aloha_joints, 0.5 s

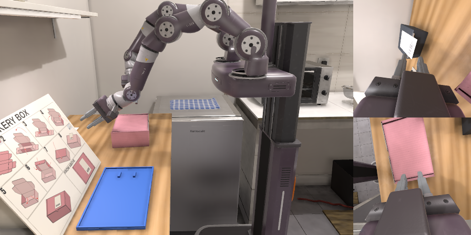R joints 4 48 24 73 -137 -46 49, 522 -112 1037, -1 50 -87, 100 4 1, 30. L joints -10 50 45 58 15 -32 -95, 673 108 1015, 84 -2 -54, -54 -4 -84, 30. Torso joints 890. Base. Camera 329 1149 1378, -1 -95 -32, -100 2 -1
[-0.181, 0.881, 0.789, 1.013, 0.261, -0.559, -1.659, 0.32, 0.075, 0.835, 0.423, 1.281, -2.386, -0.811, 0.863, 0.32, 0.890, 0.000, 0.000, 0.000]

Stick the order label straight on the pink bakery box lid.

[-0.184, 0.913, 0.765, 0.990, 0.280, -0.552, -1.724, 0.32, 0.088, 0.892, 0.337, 1.206, -2.565, -0.847, 1.034, 0.32, 0.890, 0.000, 0.000, 0.000]
